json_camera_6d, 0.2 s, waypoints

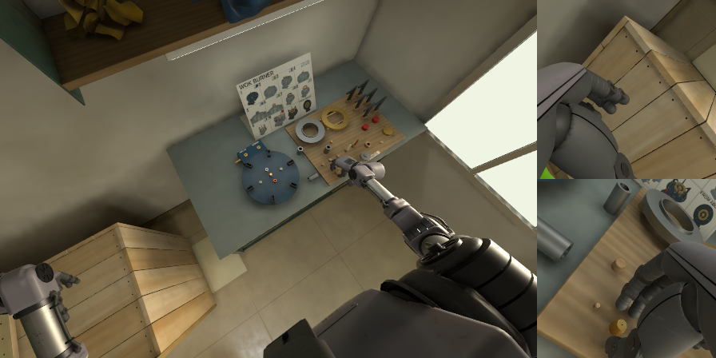R 346 -36 995, 0 35 94, -53 -79 30, 28, tips 15 26 124, 22 68 125, 5 69 125, -11 40 66, -27 38 59. L -577 346 564, 10 83 55, 56 41 -72, 96, tips 15 12 123, 26 -105 124, 5 -106 125, -16 -106 122, -40 -102 103. Base. Camera 943, 0 -36 -93
{"right": {"position": [0.346, -0.036, 0.995], "rotation": [-0.848, 0.495, -0.188, -0.530, -0.794, 0.298], "gripper": 0.028, "thumb": [0.015, 0.026, 0.124], "index": [0.022, 0.068, 0.125], "middle": [0.005, 0.069, 0.125], "ring": [-0.011, 0.040, 0.066], "little": [-0.027, 0.038, 0.059]}, "left": {"position": [-0.577, 0.346, 0.564], "rotation": [0.824, -0.381, 0.419, 0.557, 0.413, -0.720], "gripper": 0.096, "thumb": [0.015, 0.012, 0.123], "index": [0.026, -0.105, 0.124], "middle": [0.005, -0.106, 0.125], "ring": [-0.016, -0.106, 0.122], "little": [-0.040, -0.102, 0.103]}, "base": [0.000, 0.000, 0.000]}

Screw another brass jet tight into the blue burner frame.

{"right": {"position": [0.346, -0.035, 0.999], "rotation": [-0.848, 0.493, -0.193, -0.530, -0.792, 0.304], "gripper": 0.027, "thumb": [0.015, 0.026, 0.124], "index": [0.022, 0.068, 0.125], "middle": [0.005, 0.069, 0.125], "ring": [-0.011, 0.040, 0.065], "little": [-0.027, 0.038, 0.058]}, "left": {"position": [-0.577, 0.346, 0.564], "rotation": [0.824, -0.380, 0.419, 0.557, 0.413, -0.720], "gripper": 0.096, "thumb": [0.015, 0.012, 0.123], "index": [0.026, -0.105, 0.124], "middle": [0.005, -0.106, 0.125], "ring": [-0.016, -0.106, 0.122], "little": [-0.040, -0.102, 0.103]}, "base": [0.000, 0.000, 0.000]}
